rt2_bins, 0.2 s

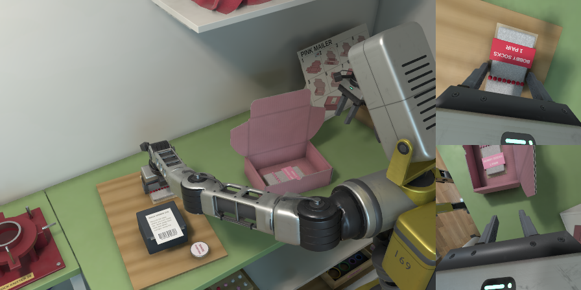R 539 -217 188, 0 31 -95, 100 0 0, 44. L 633 417 27, 33 2 -94, 6 -100 0, 83. Base. Camera -439 636 1060, 72 -29 -63, -39 -92 -2

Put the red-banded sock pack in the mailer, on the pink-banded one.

0 128 128 128 128 128 128 153 128 128 146 128 128 128 85 128 128 128
